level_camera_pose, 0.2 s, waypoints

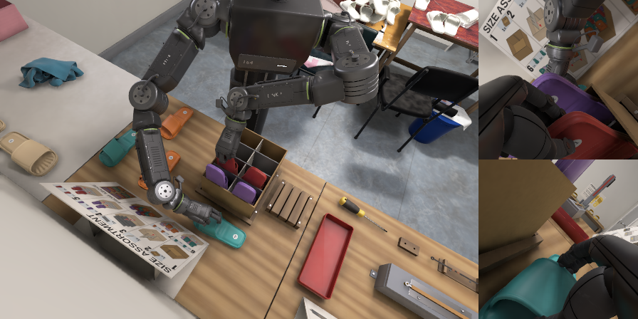R -12 846 262, 32 94 -10, 90 -34 -26, 51, tips 13 9 105, 20 74 105, 6 72 105, -8 34 48, -18 34 43. L 29 695 423, 12 99 -2, 47 -4 88, 7, tips 12 -28 105, 20 -48 105, 5 -49 105, -9 -36 47, -18 -35 43. Base. Camera 1690, 9 86 51, 99 -11 0
R497712315532594490590466474051t500500500i500500500m500500500r500500500l500500500 L507674356512599498547496588007t500500500i500500500m500500500r500500500l500500500 B500500500

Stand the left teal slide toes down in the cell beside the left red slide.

R497712315532594490590466474036t501515499i500492500m500493499r499501499l500501499 L507675356513599497547496588000t503483494i498509496m500507497
